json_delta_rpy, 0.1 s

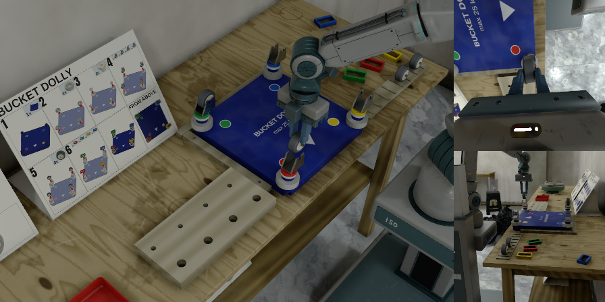R 273 -305 179, 0 1 -100, 1 100 1, 21. Base. Camera 1160 257 1200, -52 -46 -72, -67 74 1

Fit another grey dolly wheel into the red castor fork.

{"arm": {"position": {"x": 1.7, "y": -0.1, "z": -0.3}, "grip": 0.00}}
